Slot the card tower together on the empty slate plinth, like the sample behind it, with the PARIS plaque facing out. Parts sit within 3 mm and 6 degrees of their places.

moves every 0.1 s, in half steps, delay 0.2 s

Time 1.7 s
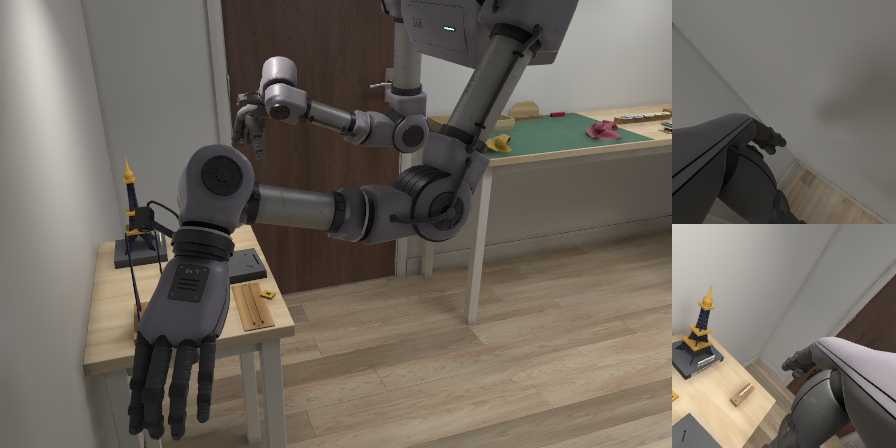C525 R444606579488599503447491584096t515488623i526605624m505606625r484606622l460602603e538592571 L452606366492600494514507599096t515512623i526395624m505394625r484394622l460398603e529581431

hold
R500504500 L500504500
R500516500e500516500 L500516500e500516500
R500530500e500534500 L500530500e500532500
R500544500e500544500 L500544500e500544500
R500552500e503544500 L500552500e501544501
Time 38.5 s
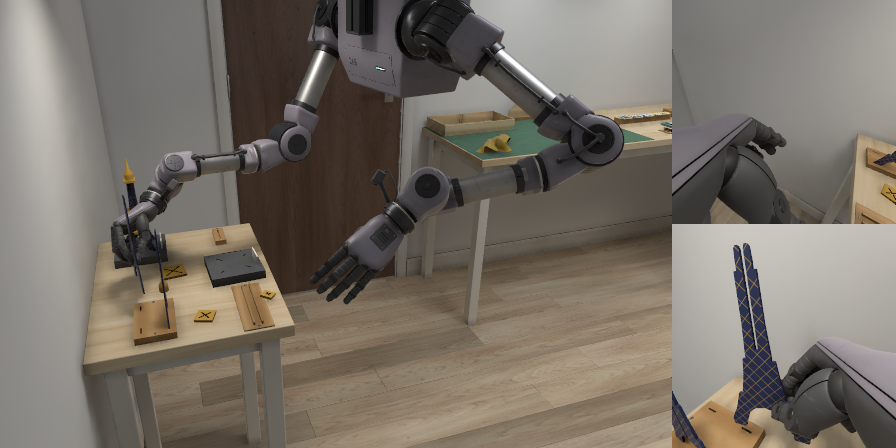C525 R383654531520574436412485454000t515541623i521553625m505552625r488543556l472540551e468610606 L495632476443577530546500589096t515512623i526395624m505394625r484394622l460398603e614581498

R512494511500494500500
R526492520500488500500
R537490529500484500500i498480490
R550488541500478500500
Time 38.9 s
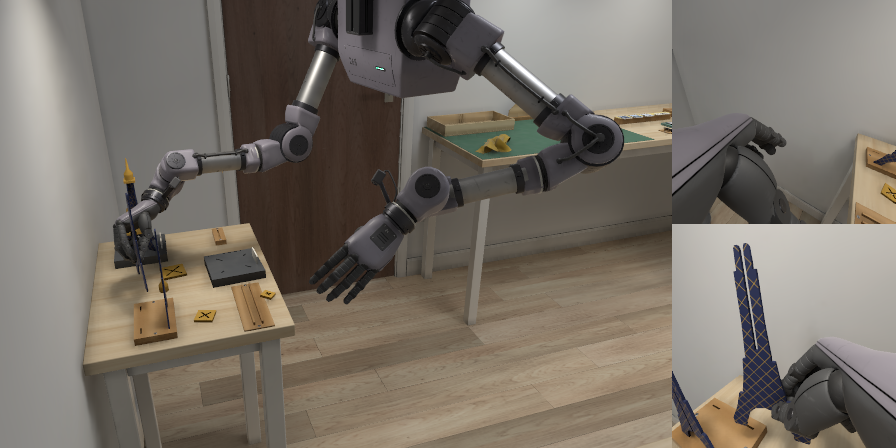C525 R385653532522574437414485452000t515541623i521553625m505552625r488543556l472540551e468611607 L495632476443577530546500589096t515512623i526395624m505394625r484394622l460398603e614581498

R561490550500472500500
R571498554499468499500
R576506558499466499500
R578514559499464499500
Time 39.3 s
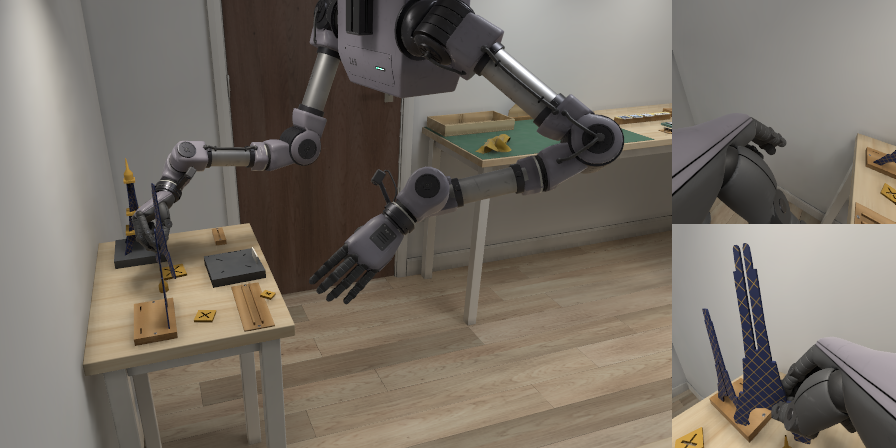C525 R397651542532575442423484438000t515541623i521553625m505552625r488543556l472540551e474615615 L495632476443577530546500589096t515512623i526395624m505394625r484394622l460398603e614581498

R576518558499464499500
R572520556497466500500
R568520552499470499500
R556518544499474499500
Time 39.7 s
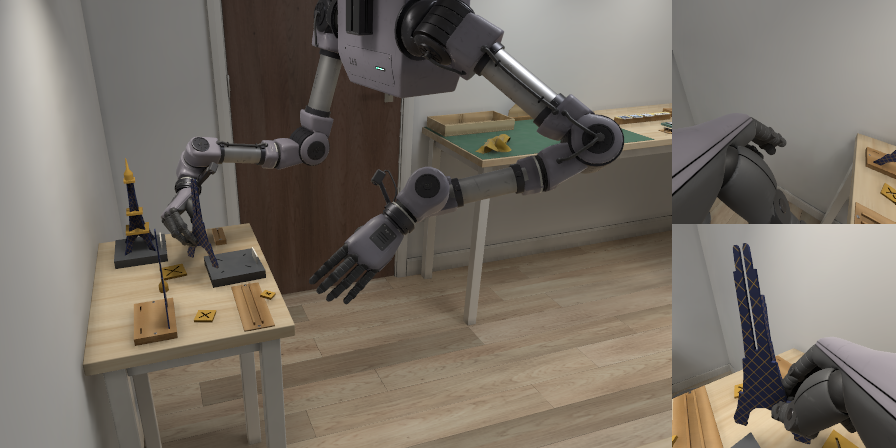C525 R415654554546574451442484420000t515541623i521553625m505552625r488543556l472540551e479619627 L495632476443577530546499589096t515512623i526395624m505394625r484394622l460398603e614581498

R545514535499478499500
R529510523500486500500
R518506514500492500500
R508504506
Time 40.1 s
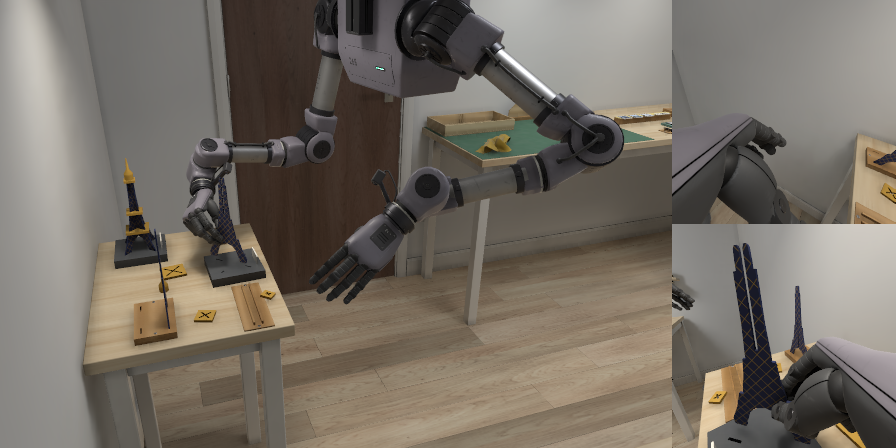C525 R426657563554574460456483412000t515541623i521553625m505552625r488543556l472540551e483620636 L495632476443577530546500589096t515512623i526395624m505394625r484394622l460398603e614581498

hold
R500500500
R500498500500498500500
hold
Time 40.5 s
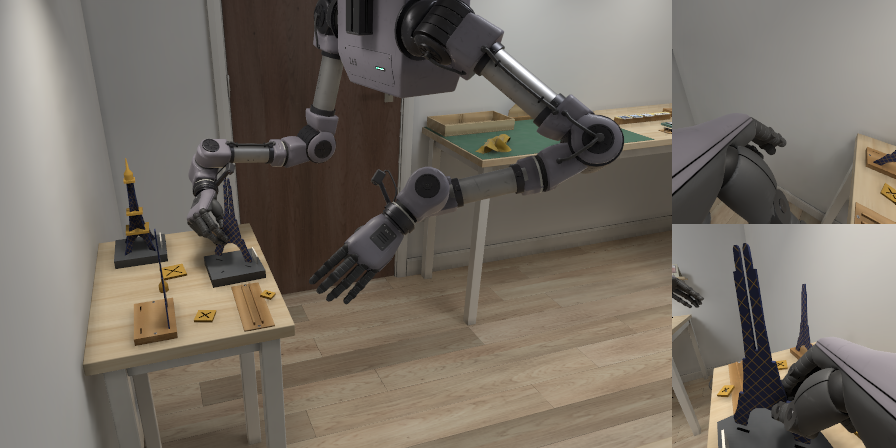C525 R428658565555574461458483411000t515541623i521553625m505552625r488543556l472540551e484620637 L495632476443577530546500589096t515512623i526395624m505394625r484394622l460398603e614581498

hold
R500504500
R500508500
R500512500
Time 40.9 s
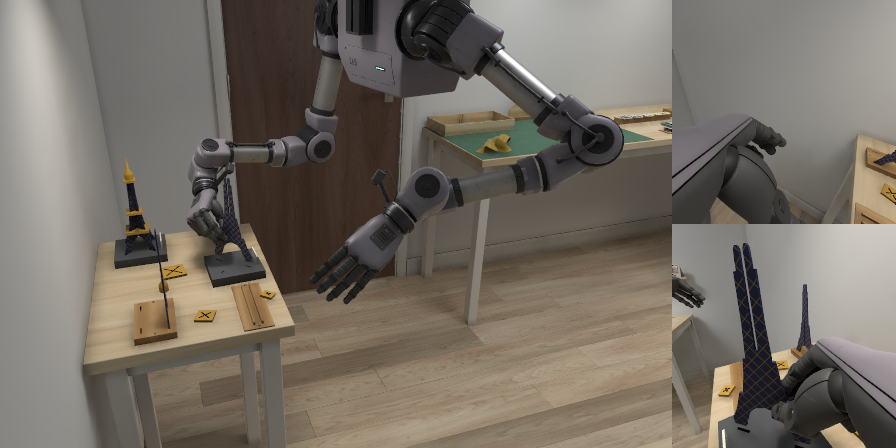C525 R428658565555574461459483410000t515541623i521553625m505552625r488543556l472540551e484620637 L495632476443577530546500589096t515512623i526395624m505394625r484394622l460398603e614581498

R500514500501500499500
R500512500
R499510499
R499506499
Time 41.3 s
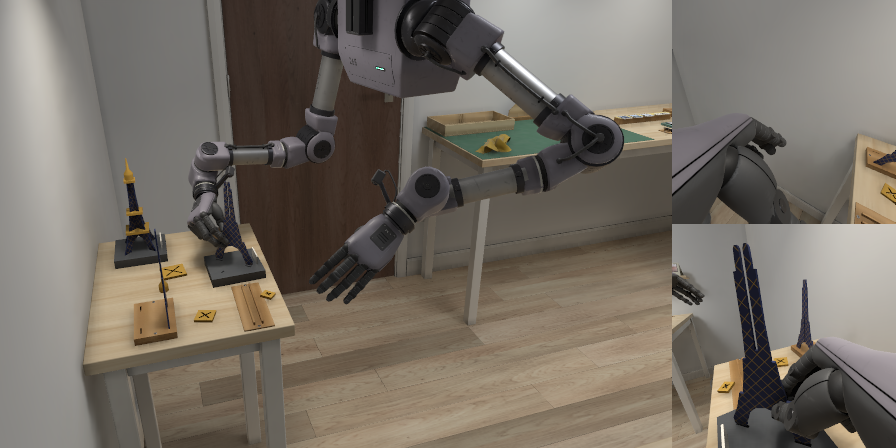C525 R428661565555574462459484410000t515541623i521553625m505552625r488543556l472540551e483620637 L495632476443577530546500589096t515512623i526395624m505394625r484394622l460398603e614581498

R500504500
hold
hold
hold
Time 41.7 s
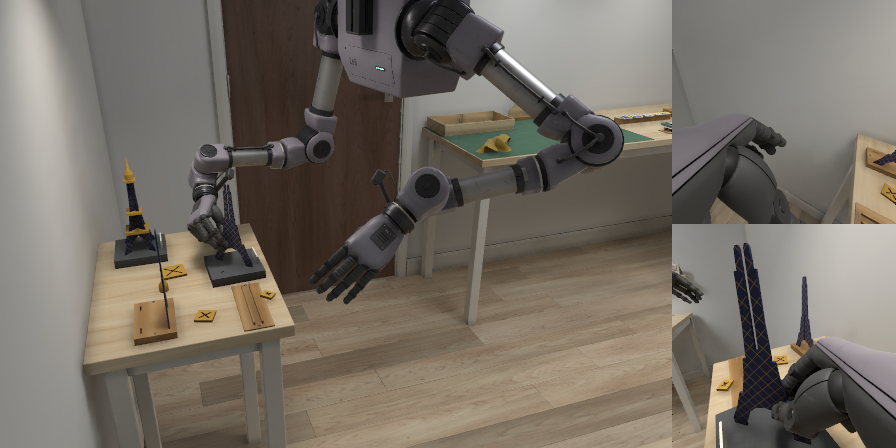C525 R428662565555574462459484410000t515541623i521553625m505552625r488543556l472540551e483620636 L495632476443577530546500589096t515512623i526395624m505394625r484394622l460398603e614581498

R500502500
R500506500
R500510500500500503500
R503512500
R503512500
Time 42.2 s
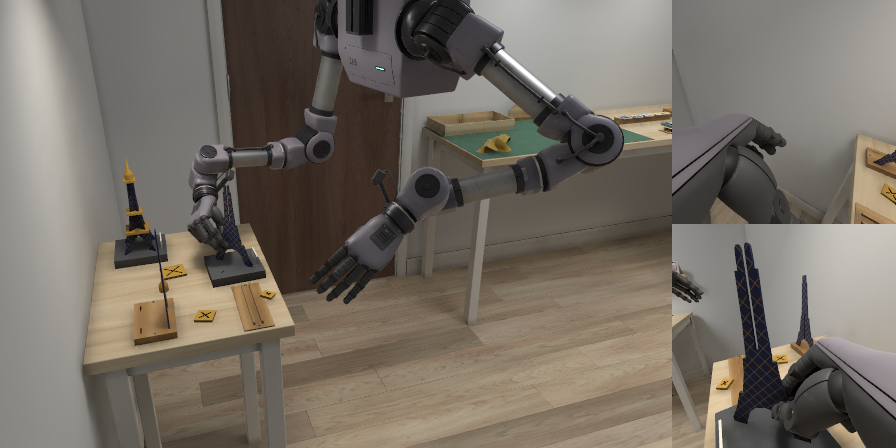C525 R428663565555574462459484410000t515541623i521553625m505552625r488543556l472540551e483620636 L495632476443577530546500589096t515512623i526395624m505394625r484394622l460398603e614581498

R501508499
R501506499
R503506500
hold
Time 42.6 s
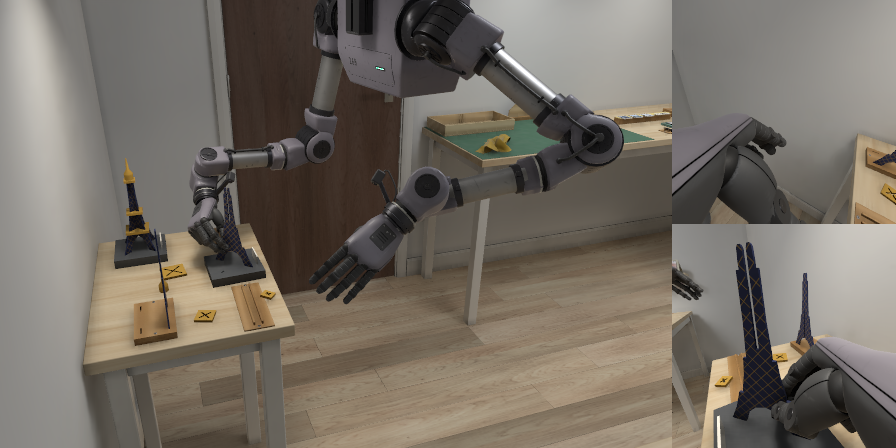C525 R428664565554575462459483410000t516541623i521553625m505552625r488543556l472540551e483620636 L495632476443577530546500589096t515512623i526395624m505394625r484394622l460398603e614581498

hold
Rt502518492i499489495m500490495
R503504500t499500500i500499500m500499500
R501502499t500499500i500501500m500501500
hold
R500502500t500500499i500501499m500501499
R500500500i500501500
R500498500t500496500i500505500m500505500
Rt500491500i501508500m500511500r500498505l500499504
Rt500492501m500509501r500497506
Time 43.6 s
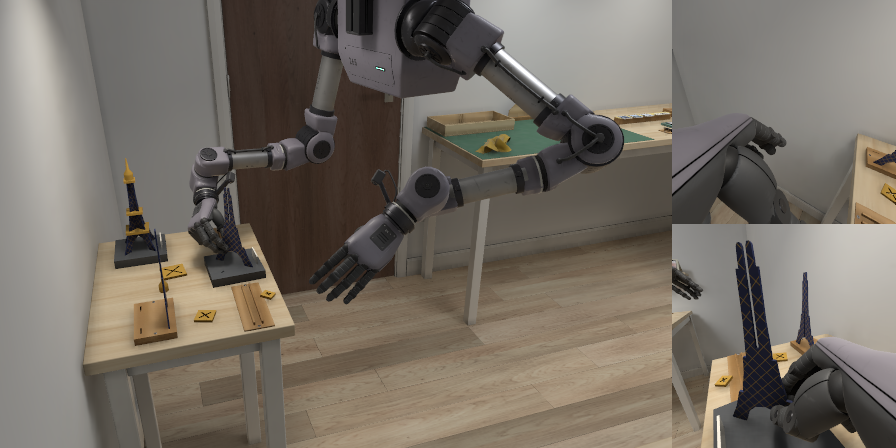C525 R428664565555575462459484410002t516538623i521556625m505554625r488543556l472540551e483620636 L495632476443577530546500589096t515512623i526395624m505394625r484394622l460398603e614581498

Ri500503501r500497507l500499504
Ri500501501r500499505l500499504
Rr500500504l500499504 Lr500502500
Rl500499504 Lr502520501l502508504
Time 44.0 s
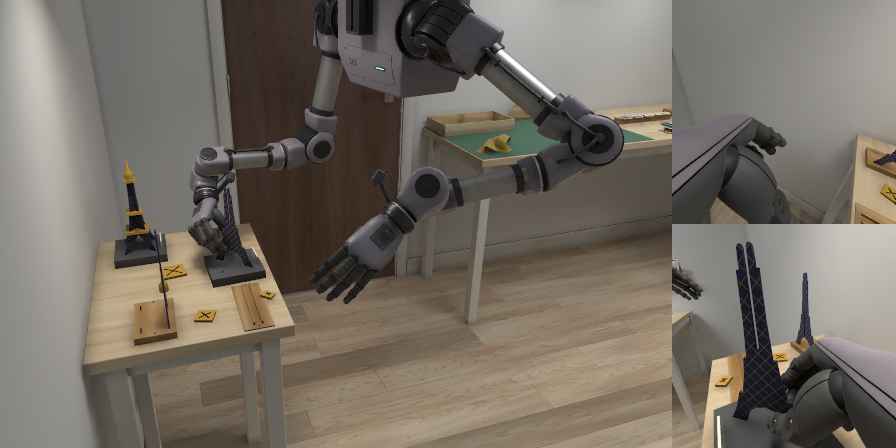C525 R428664565554575462459484410018t515530624i522563625m505564625r489540562l473539554e483620636 L495632476443577530546500589096t515512623i526395624m505394625r484394622l460398603e614581498

Rl500499502 Lr504552487l508536505
Lr505561457l512560485
Lr503541447l510553457
Lr500513461l505526455
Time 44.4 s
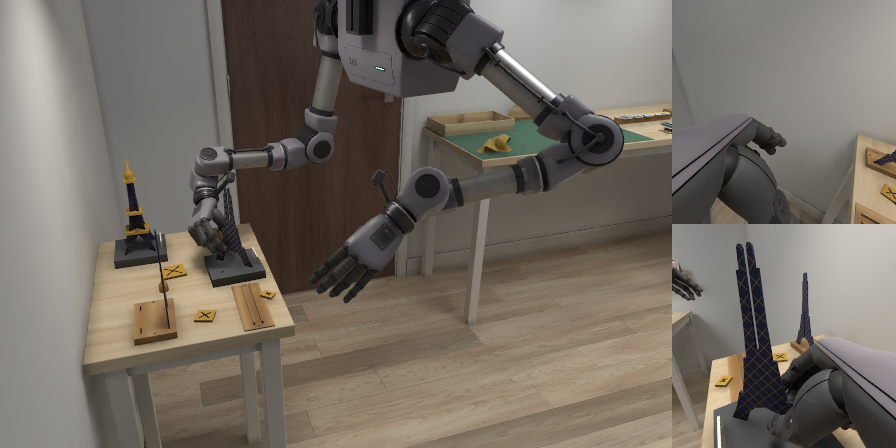C525 R428664565554575462459484410019t515530624i522563626m505564626r489540566l473538559e483620636 L495632476443577530546500589096t515512623i526395624m505394625r486419621l463411609e614581498

hold
Lr500500495l500499491
Lt500499501i500501501m500502500l500499496
R496496501 L492502500500502500500t500495501i500505501m500505500
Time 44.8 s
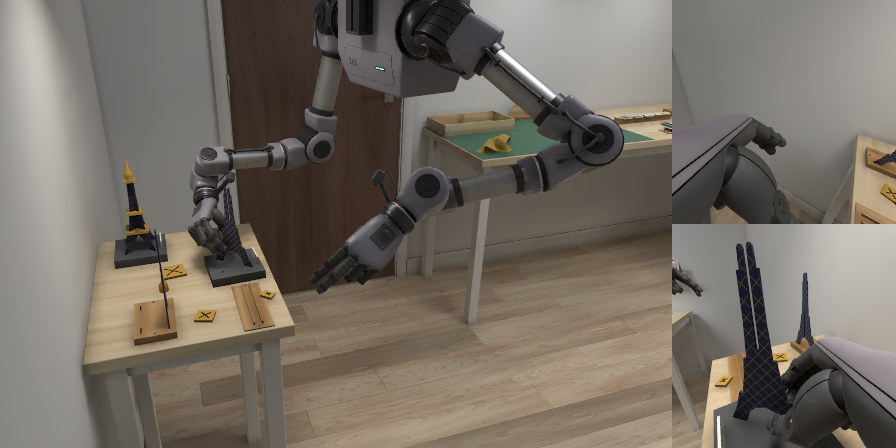C525 R428664565554575462459484410019t515530624i522563626m505564626r489540566l473538559e483620636 L495632476443577530546500589096t515512623i526395624m505394625r489460568l473463564e614581498

R493490504 L480504502499504501500t500492501i499508501m500508500
R483480508 L460510507499510501500t500490501i499509500m500510500
R475472512 L444516510499516501500t500490500i500505498m500511500
R468460515 L422518512498522504500t500490500i500503498m500511500
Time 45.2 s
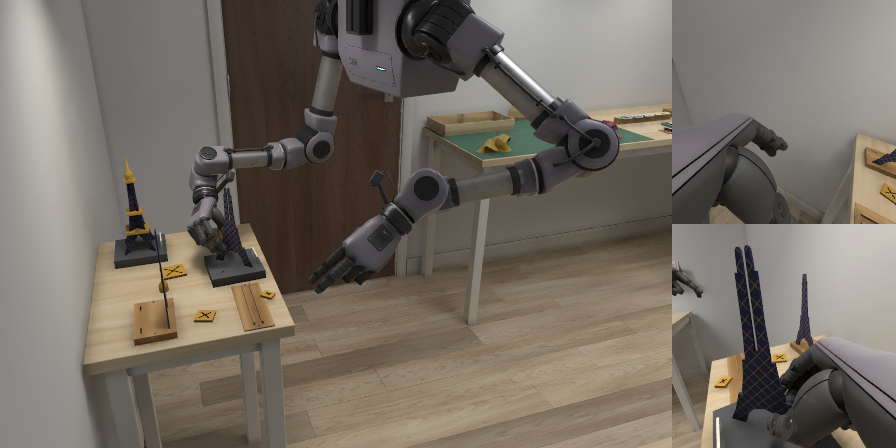C525 R427663565554575462459484410019t515530624i522563626m505564626r489540566l473538559e483620636 L494633476443576530547500588092t515507624i525403627m505399625r489460566l473462560e612586501

R465456518500502500500 L406522515497524506500t500489500i500504499m500511500
R466456525499506499500 L397524518496528504500t500489500i499507500m500511500
R472458531500512497500 L393524519496530504500t500489500i499510500m500511500
R481466539502520496500 L396524516496528504500t500489500i499510500m500511500
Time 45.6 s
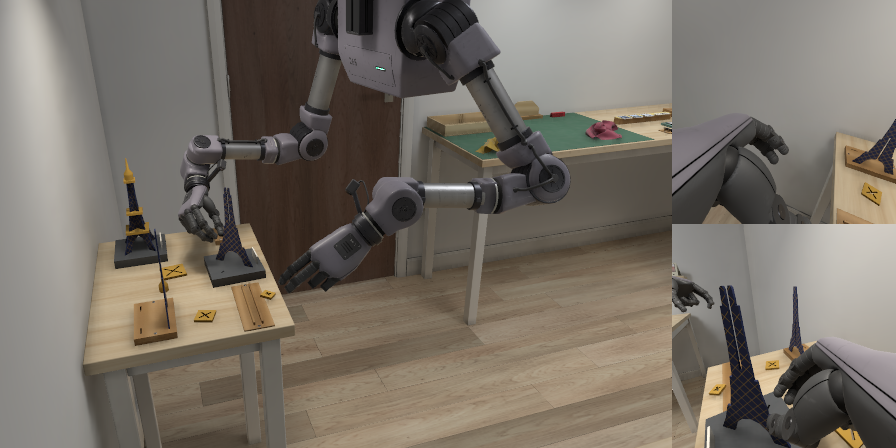C525 R421655568554575461459484410019t515530624i522563626m505564626r489540566l473538559e478618640 L478637479446575538559503581069t515494624i525409625m505413625r489460566l473462560e594607514

R492474545503526497500 L399524516496528504500t500490500i499511500m500511500
R499480552502532496500 L397524518496528504500t500491500i499511500m500511500
R504482555502536496500 L393524516496528504500t500491500i499511500m500507500
R506482560502538496500 L393526516496528504500t500491500i499511500m500505500
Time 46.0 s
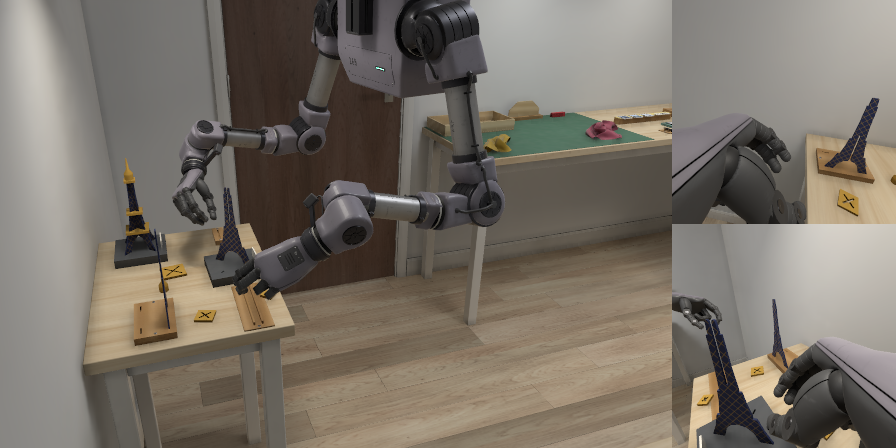C525 R416648576550574455447486417019t515530624i522563626m505564626r489540566l473538559e478617651 L455642484452574547575507566042t515481624i523421625m505427625r489460566l473462560e566619519

R507484558503538494500 L396524516497528506500t500497500i499505500m500504500
R507484556503538494500 L400524518497526506500t500497500i500504500
R507484556502538496500 L400522515494524505500t500492498i500505499m500505499r500500499l500500499
R506484557502538496500 L417520513496520504500t499500500i500502500m500501500r500500499l500500499
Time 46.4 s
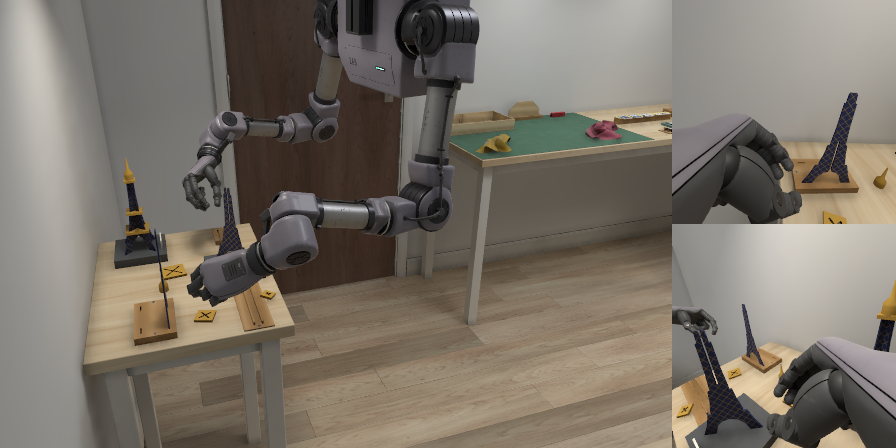C525 R417644588538574445425489434019t515530624i522563626m505564626r489540566l473538559e487613671 L432648488461574555587511548021t515471624i522434626m505435625r489460566l473462560e540619519

R506484557503538494500 L436516510497516503500t500501500m500499500r500499500l500500501
R507484556503538494500 L457512506499512501500t500503501r500500501l500500501
R506484554503538494500 L476506503497506500500
R507484556503538494500 L490504501497502500500
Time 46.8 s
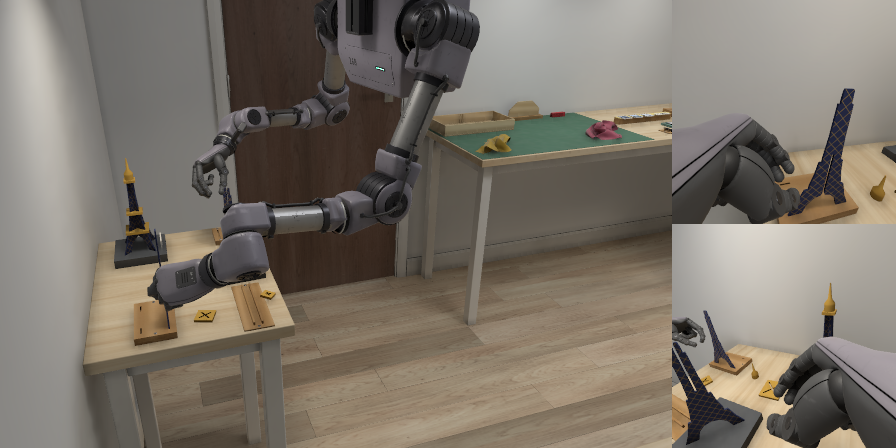C525 R417640600523574437409493458019t515530624i522563626m505564626r489540566l473538559e496604687 L414652491468574559593515532017t515469624i522437625m505438625r489460566l473462559e519613515

R507484556503540497500
R506484554503538497500
R506486551503536494500
R505486547502532496500
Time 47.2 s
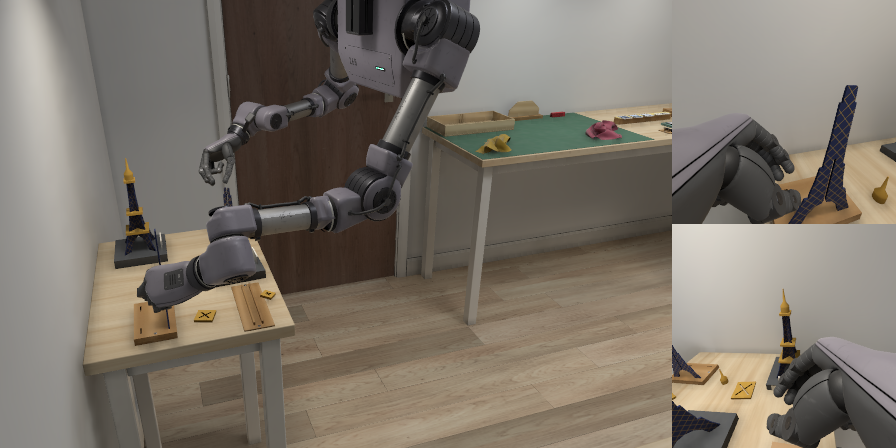C525 R418636612507575435401497486019t515530624i522563626m505564626r489540566l473538559e503594698 L411653492469574559594516529018t515470624i522437625m505437625r489460566l473462560e515610514

R502490536501526499500
R502494523501518499500
R501496513499510499500
R501498507499506499500
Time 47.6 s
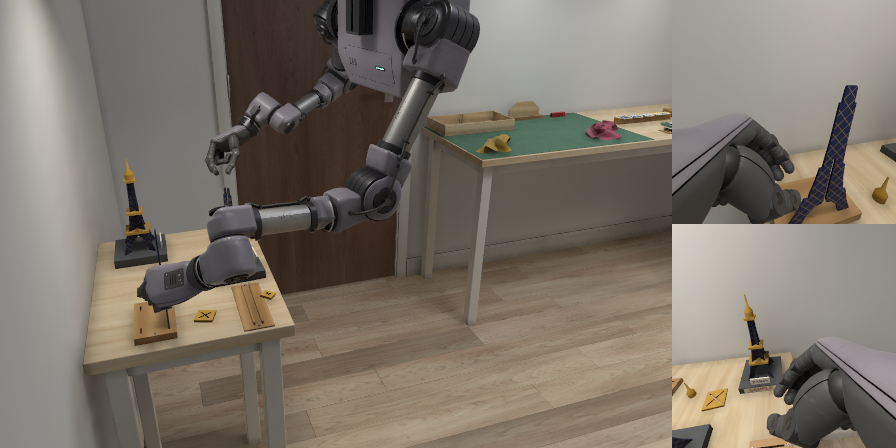C525 R419633622494577436400499508019t515530624i522563626m505564626r489540566l473538559e505584706 L411653492469575559594516529018t515470624i522437625m505437625r489460566l473462560e515610514

R500500503500502500500
hold
hold
hold
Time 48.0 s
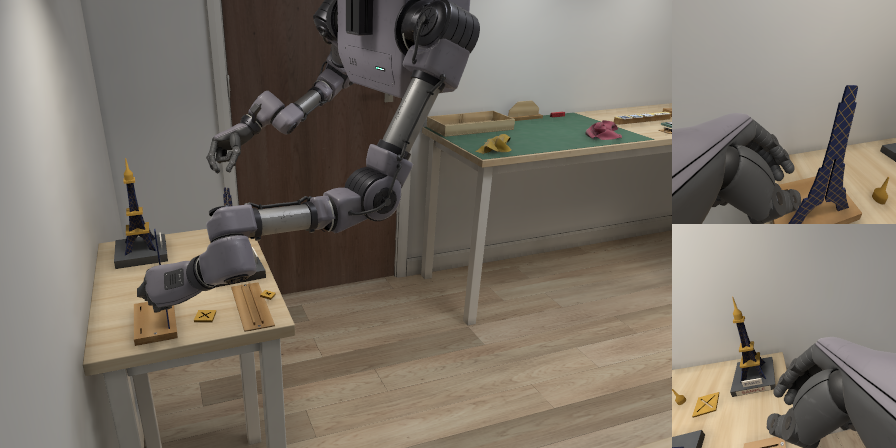C525 R419632623491577436401500513019t515530624i522563626m505564626r489540566l473538559e505581708 L411653492469575559594516529018t515470624i522437625m505437625r489460566l473462560e515610514

hold
hold
R500500503
hold
hold
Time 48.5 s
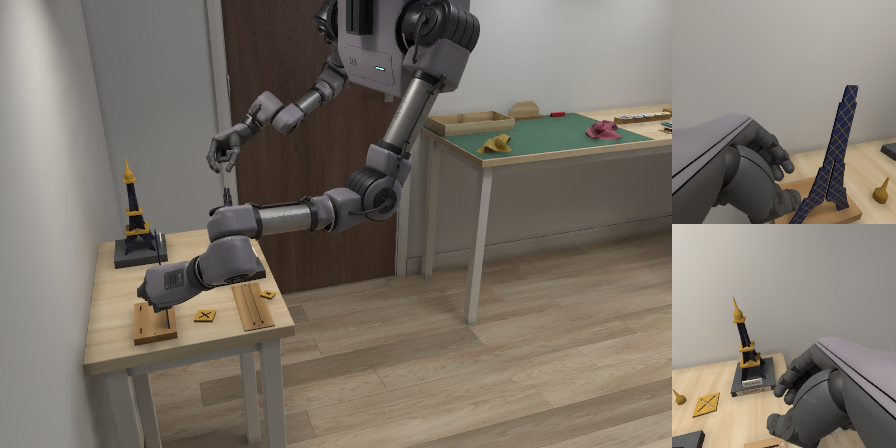C525 R419632623491576436401500513019t515530624i522563626m505564626r489540566l473538559e505581708 L411653492469575559594516529018t515470624i522437625m505437625r489460566l473462560e515610514

hold
L498506504
L495512510
L493524519
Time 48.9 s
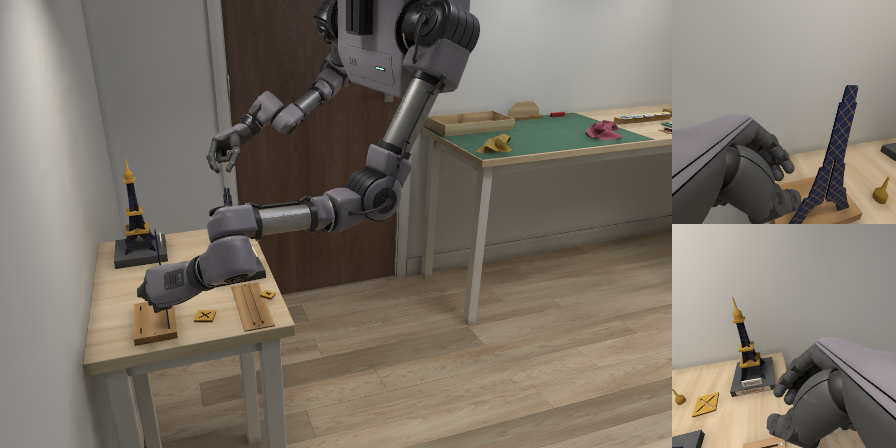C525 R419632624491576436401500513019t515530624i522563626m505564626r489540566l473538559e504580709 L411653492469575559594516529018t515470624i522437625m505437625r489460566l473462560e515610514

L492534526
L490538531
L489536529
L492530524
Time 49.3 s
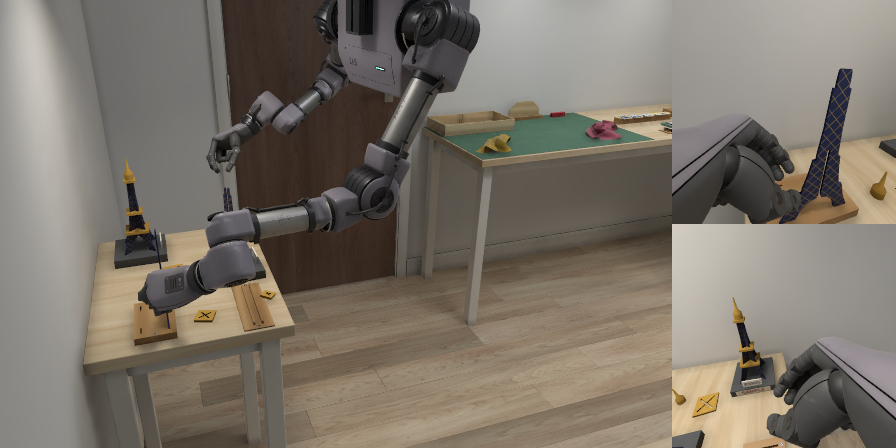C525 R419632624491577436401500513019t515530624i522563626m505564626r489540566l473538559e504580709 L409658495469575559594516529018t515470624i522437625m505437625r489460566l473462560e514610516

L495522518
L497512511
L497506506
hold
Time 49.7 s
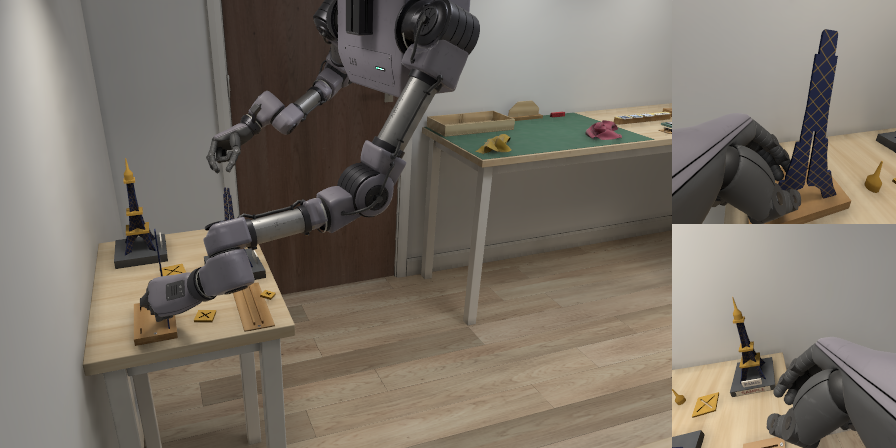C525 R419632624491577436401500513019t515530624i522563626m505564626r489540566l473538559e504580709 L408664500469574559594516529018t515470624i522437625m505437625r489460566l473462560e512610519

hold
hold
Lt500496500i500504500m500503500
Lt500494500i499505500m500505500
Lt500494500i499506500m500505500
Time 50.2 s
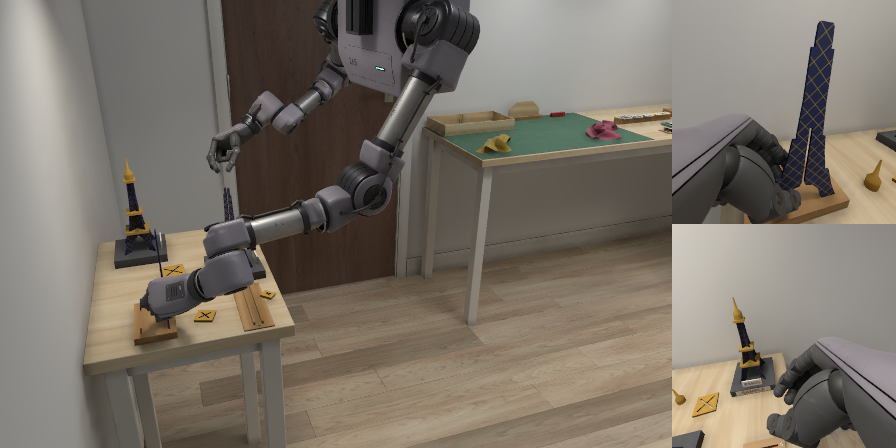C525 R419632624491576436401500513019t515530624i522563626m505564626r489540566l473538559e504580709 L407665501469575559594516529018t515470625i522437626m505437625r489460566l473462560e511610519

Lt500495500i499506500m500505500
Lt500495500i499506500m500505500
Lt500495500i499506500m500505500
Lt500495500m500505500
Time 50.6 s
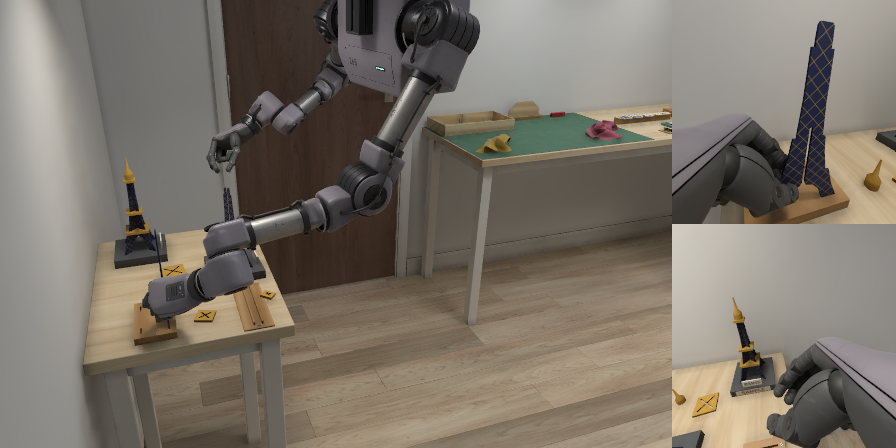C525 R419632624491576436401500513019t515530624i522563626m505564626r489540566l473538559e504580709 L407665501469575559594516529006t515464625i521443626m505442625r489460566l473462560e511610519

Lt501492497i500506497m500503498r500500499l500500499
L501502501t503478490i499513494m500509495r500500497l500500498
Lt505465480i498520490m500514490l500500497
Lt505463478i498522489m500516490r500500497
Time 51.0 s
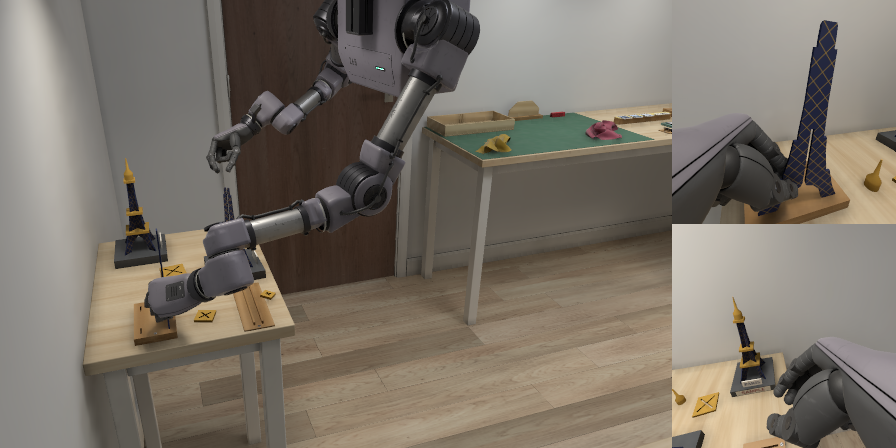C525 R419632624491576436401500513019t515530624i522563626m505564626r489540566l473538559e504580709 L407665501469575559594516529000t515461625i521446626m505447625r489460566l473462560e511610519

Li498523489r500500497l500500498
Lr500500497l500500498
Lt506465480r500500497l500500498
Lr500500497l500500498
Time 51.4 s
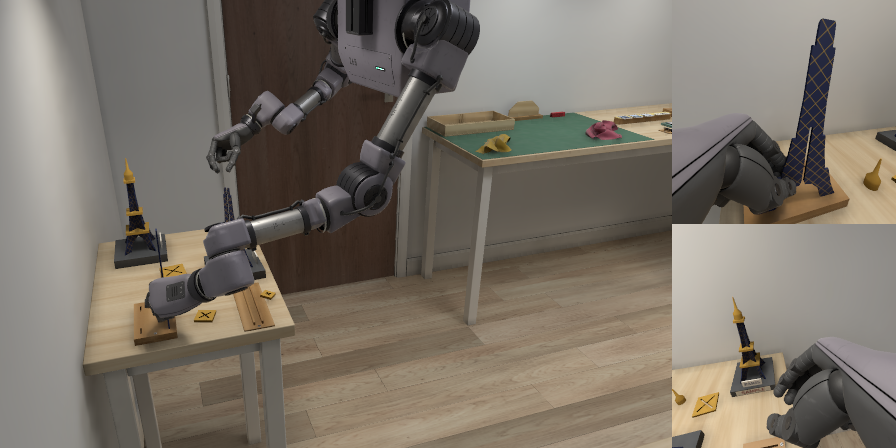C525 R419632624491576436401500513019t515530624i522563626m505564626r489540566l473538559e504580709 L407665502469575559594516529000t515458623i521447626m505448624r489460561l473462556e511610519

L500498500
L500496500i498523488r500499497l500499498
L500488500
L499478499
L499468499r500499499l500499498
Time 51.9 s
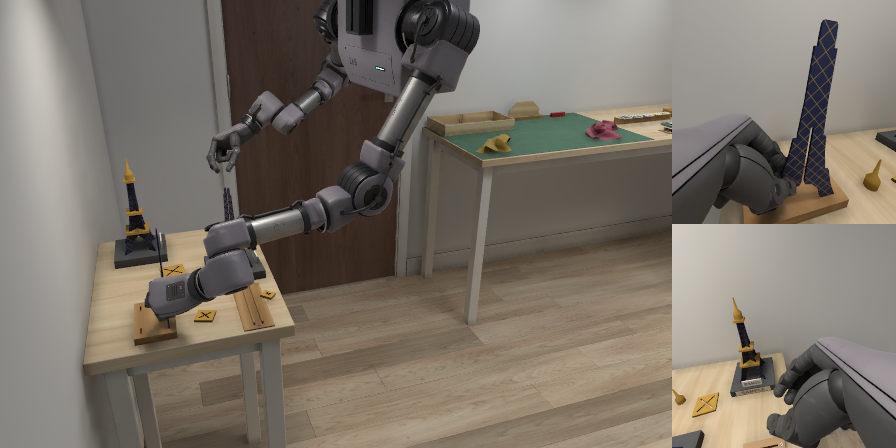C525 R419632624491577436401500513019t515530624i522563626m505564626r489540566l473538559e504580709 L407665502469575559594516530000t515459624i521447626m505448624r489460558l473462554e511610519

L501458499
L501460501
L500470500
L499482501
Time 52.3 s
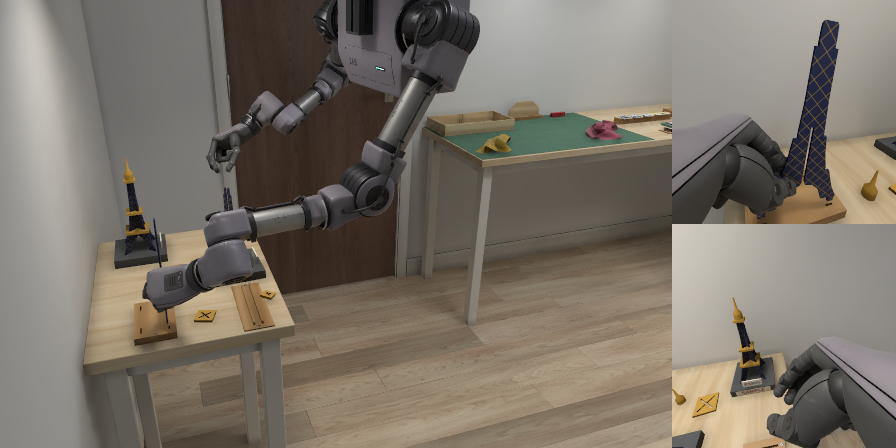C525 R419632624491576436401500513019t515530624i522563626m505564626r489540566l473538559e504580709 L407658501469575559594516529000t515459624i521447626m505448624r488458556l472461552e513611521

L500492500
hold
hold
hold
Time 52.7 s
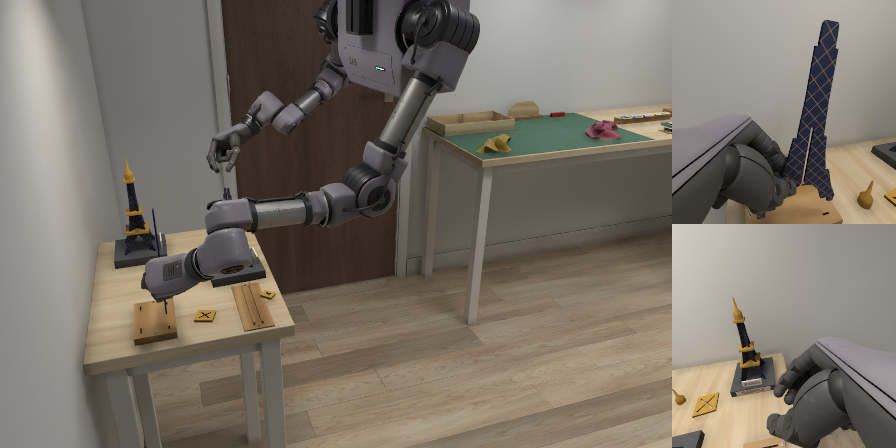C525 R419632624491577436401500513019t515530624i522563626m505564626r489540566l473538559e504580709 L407654501469575559594516529000t515459624i521447626m505448624r488458556l472461551e513611522

L507498499501498499500
L518494499502494496500
L538492498500488492500
L555490498499484487500
L577486498501478483500
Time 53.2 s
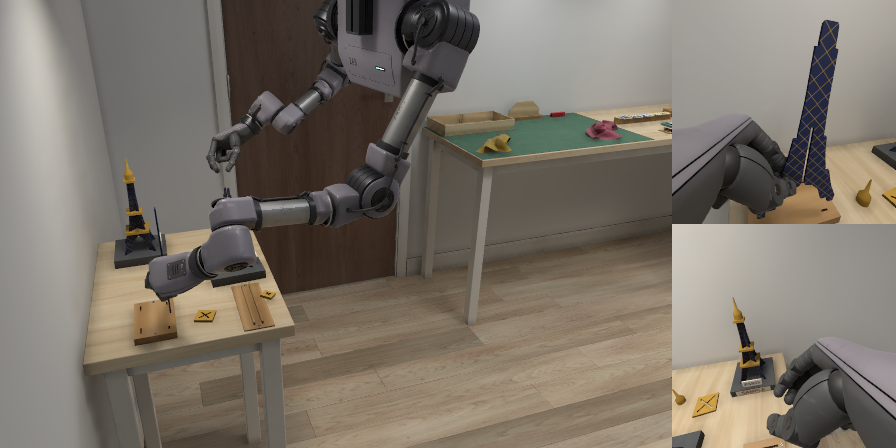C525 R419632624491576436401500513019t515530624i522563626m505564626r489540566l473538559e504580709 L410653501469575558594513532000t515459624i521447626m505448624r488458556l472461551e515612523

L588482496501472480500
L595480495501470477500
L599478496503470476500
L599478496503470476500
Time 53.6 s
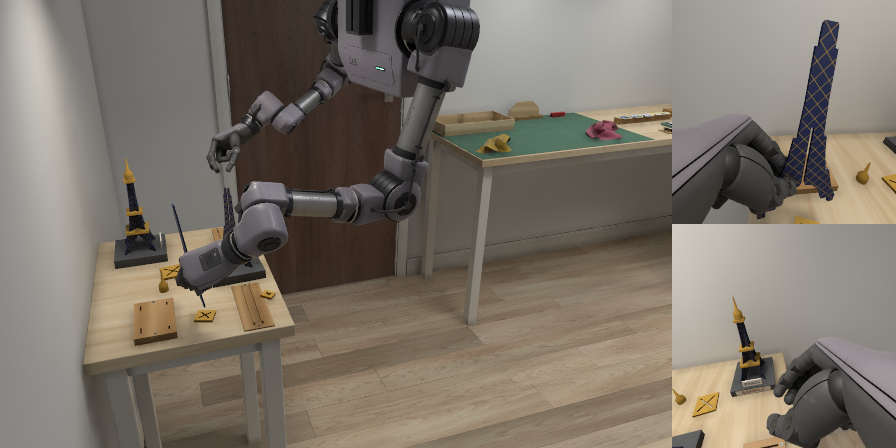C525 R419632624492577436401500513019t515530624i522563626m505564626r489540566l473538559e504580709 L427649500469579553587502549000t515459624i521447626m505448624r488458556l472461551e528618531

L601478495503470476500
L599480496501470477500
L601478495501468477500
L599478496503470476500
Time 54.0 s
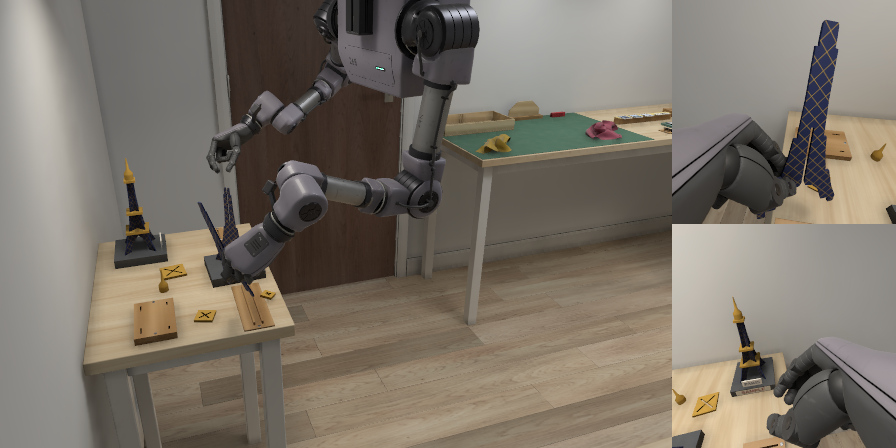C525 R419632624492577436401500513019t515530624i522563626m505564626r489540566l473538559e504580709 L449645499471583547572487568000t515459624i521447626m505448624r488458556l472461551e541621541

L599478496503470476500
L598480495503470476500i498524488m500515492r500499500l500499500
L601480495501470475500
L599480494501470475500
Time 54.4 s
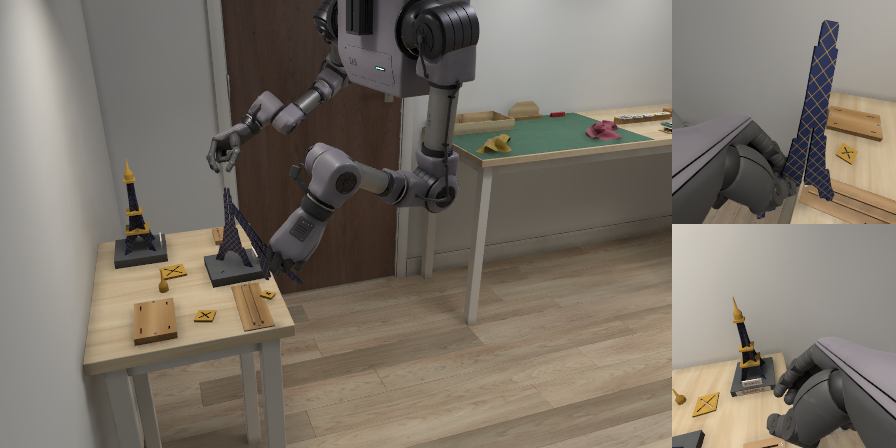C525 R419632624492576436401500513019t515530624i522563626m505564626r489540566l473538559e504580709 L470640498474587541551476582000t515459624i521447626m505448624r488458556l472461551e552621548

L594480496503470476500
L580484495502476479500
L564488496501482483500
L543492496501488489500
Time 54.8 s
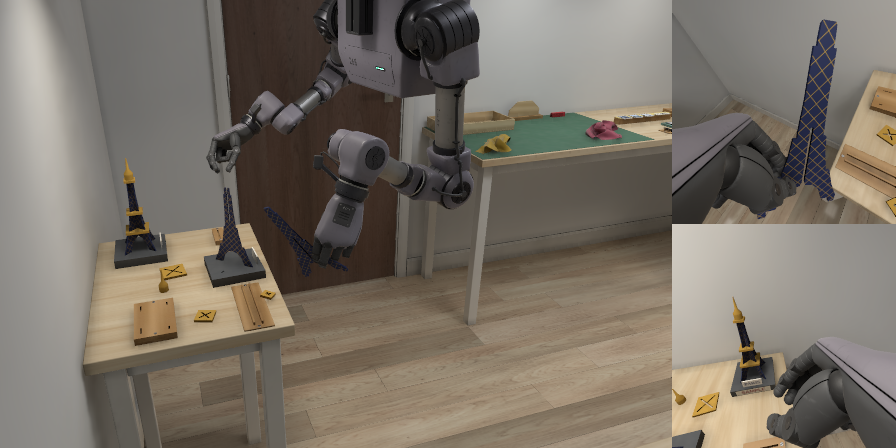C525 R419632624492576436401500513019t515530624i522563626m505564626r489540566l473538559e504580709 L491636496480591537527468591000t515459624i521447626m505447625r488457556l472460551e561620551

L526494498502492493500
L511498501
L503500500
L500500500499500499500
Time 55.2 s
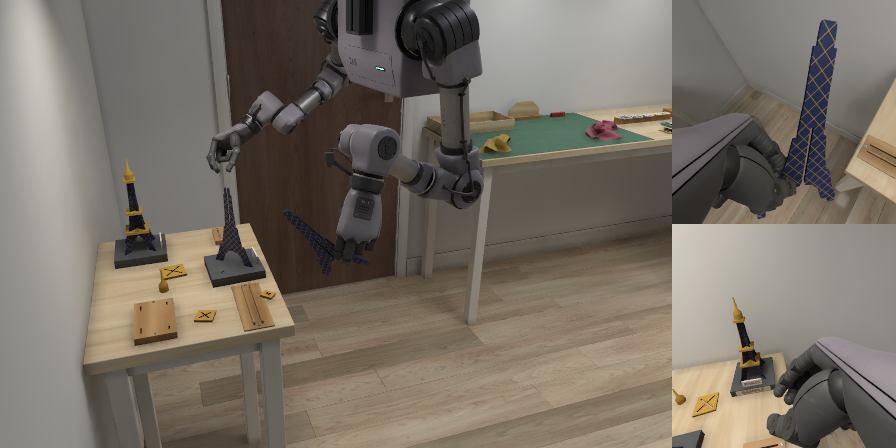C525 R419632624492576436401500513019t515530624i522563626m505564626r489540566l473538559e504580709 L500634496483592537517466593000t515459624i521447626m505447625r488457556l472460551e566619549

hold
hold
hold
B500496499
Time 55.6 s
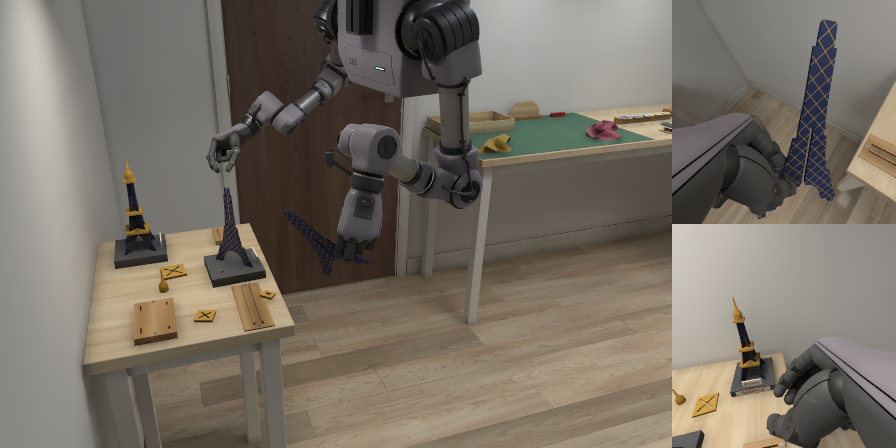C525 R419632624491577436401500513019t515530624i522563626m505564626r489540566l473538559e504580709 L500634496484592536516466593000t515459624i521447626m505447625r488457556l472460551e566619550

B499488497
B497479495
L498502504 B496471494
B496463493
